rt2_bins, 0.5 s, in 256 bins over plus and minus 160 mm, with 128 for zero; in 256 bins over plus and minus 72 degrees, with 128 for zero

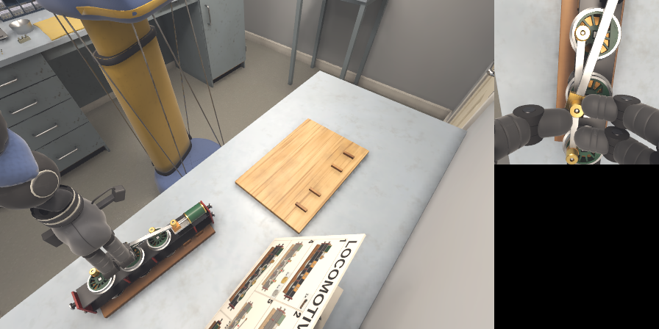R 478 -760 118, 1 0 -100, 91 -42 1, 4, tips 0 -15 158, 15 13 161, -15 9 158. Camera 819 -808 633, -27 55 -79, 92 39 -3

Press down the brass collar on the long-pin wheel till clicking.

0 128 129 127 128 128 128 255 128 131 127 128 126 127 128 126 127
